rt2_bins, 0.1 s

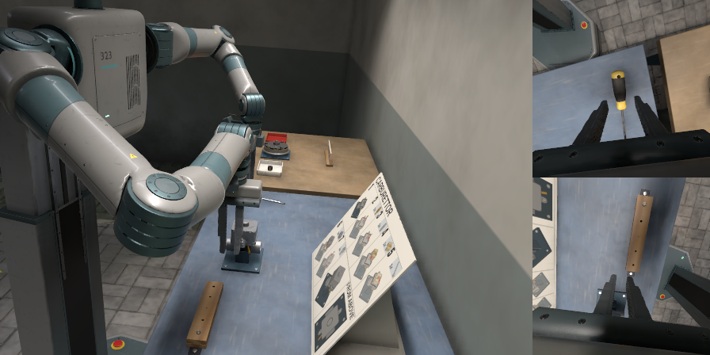R 434 -59 120, 1 0 -100, -98 -21 -1, 21. L 302 460 77, 0 0 -100, -9 100 0, 56. Base. Camera 743 -910 660, -25 90 -37, 96 29 6

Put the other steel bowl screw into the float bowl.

0 128 109 125 128 128 128 213 128 128 128 128 128 128 144 128 128 128
